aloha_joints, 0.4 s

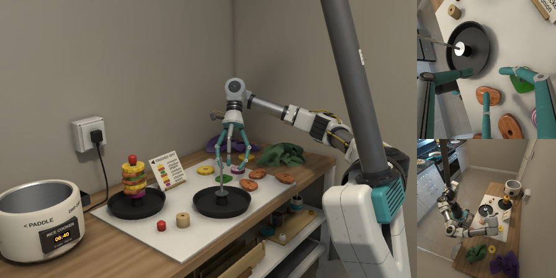R joints 108 49 -72 67 -62 109 -90, 628 -216 911, -26 50 -82, 38 -73 -57, 60, tips 0 -37 200, 31 18 199, -31 18 199. Torso joints 134. Base. Camera -104 776 1411, 61 -73 -31, -77 -63 -4
[1.880, 0.861, -1.260, 1.175, -1.074, 1.901, -1.564, 0.34, 0.000, -0.037, 0.200, 0.031, 0.018, 0.199, -0.031, 0.018, 0.199, 0.134, 0.000, 0.000, 0.000]

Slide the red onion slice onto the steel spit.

[2.063, 0.895, -1.423, 1.250, -1.486, 1.880, -1.665, 0.42, 0.000, -0.043, 0.200, 0.037, 0.021, 0.199, -0.038, 0.021, 0.199, 0.133, 0.000, 0.000, 0.000]
